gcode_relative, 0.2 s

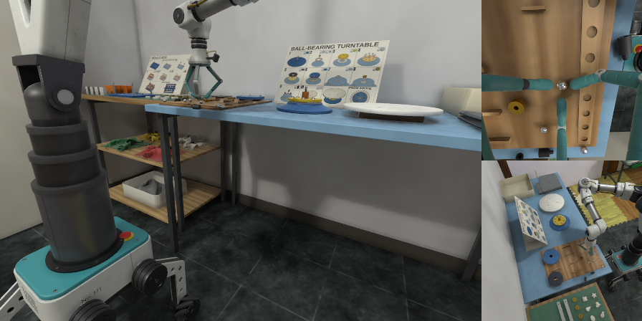R 485 -49 788, 0 0 -100, -85 53 0, 27, tips 0 -20 167, 18 10 167, -17 10 167. Base. Camera -245 -678 879, 81 49 -33, 52 -85 2

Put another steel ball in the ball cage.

G91 G1 X-0.4 Y0.1 Z-8.5
